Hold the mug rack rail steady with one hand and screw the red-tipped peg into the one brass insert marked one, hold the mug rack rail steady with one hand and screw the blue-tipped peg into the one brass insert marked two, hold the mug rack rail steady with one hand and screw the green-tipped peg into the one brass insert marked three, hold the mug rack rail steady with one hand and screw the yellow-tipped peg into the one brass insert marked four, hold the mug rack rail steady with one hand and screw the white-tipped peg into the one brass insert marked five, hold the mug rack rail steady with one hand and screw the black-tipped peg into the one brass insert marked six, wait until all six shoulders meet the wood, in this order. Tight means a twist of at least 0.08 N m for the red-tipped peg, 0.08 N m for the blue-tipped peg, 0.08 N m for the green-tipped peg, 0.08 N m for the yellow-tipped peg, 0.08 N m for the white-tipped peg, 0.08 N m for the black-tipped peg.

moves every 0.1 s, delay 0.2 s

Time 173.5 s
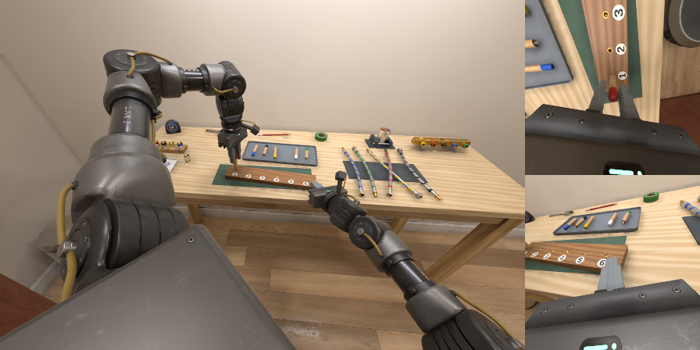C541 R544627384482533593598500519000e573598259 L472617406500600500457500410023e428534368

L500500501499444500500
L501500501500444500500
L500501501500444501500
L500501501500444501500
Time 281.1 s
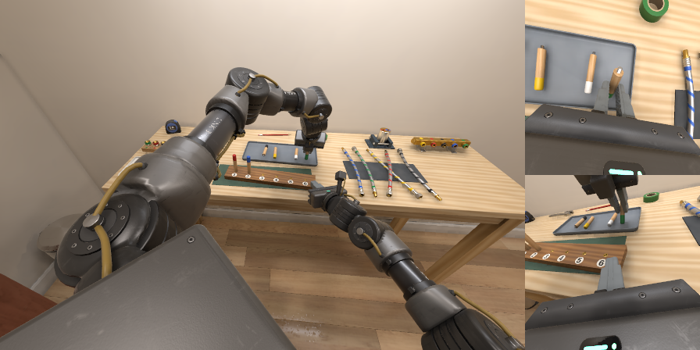C541 R544627384482533593598500519000e573598259 L547623430513585550597500476013e487544370

L503513511
L502515510
L501514508500500500507
L501511505500500500506
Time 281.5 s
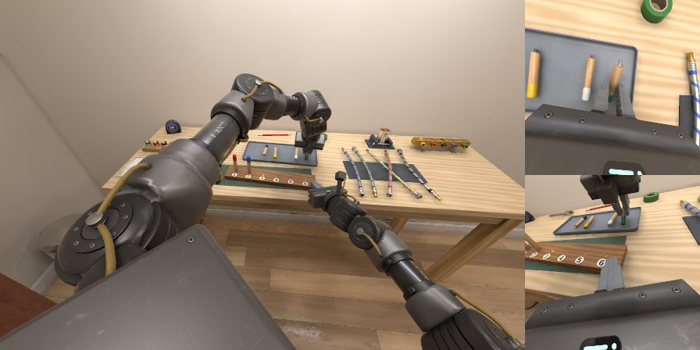C541 R544627384482533593598500519000e573598259 L548627434513585551597500476014e490548370

L501508503500500500517
hold
hold
hold
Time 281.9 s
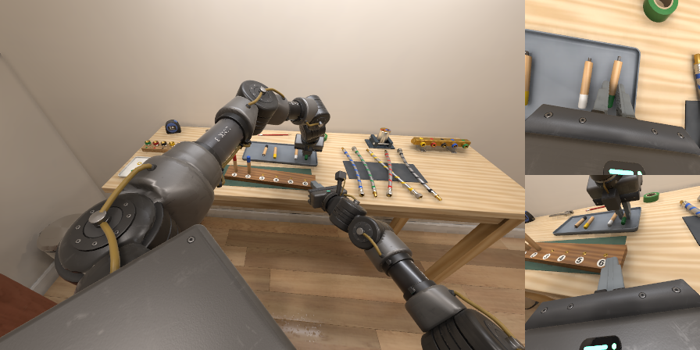C541 R544627384482533593598500519000e573598259 L548631436513585551597500476013e492551369

hold
L500500501502500500500
L500500501504500499500
L500500500508500498500
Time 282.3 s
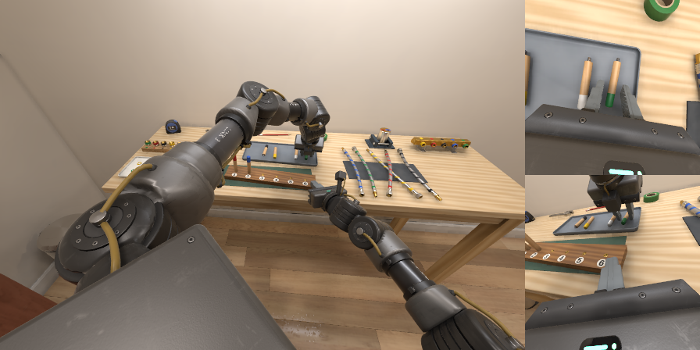C541 R544627384482533593598500519000e573598259 L549632436513585551597500476031e492551369

L500499499512500497500
L500498499514500497500
L501498498515500496500
L500499498515500496500e487508505
